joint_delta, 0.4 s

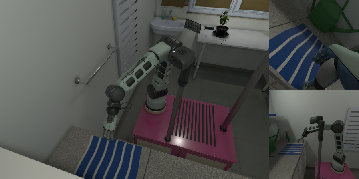R joints 48 -13 111 107 44 42 -53, 387 497 972, 0 -1 -100, -8 100 -1, 55, tips 13 6 105, 18 73 106, 3 73 105, -10 74 102, -23 75 92. Camera 141 909 1701, 23 -71 -67, -95 -30 0

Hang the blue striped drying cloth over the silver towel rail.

R536472531505547491464501t500500500i500500500m500501500r500500500l500500500
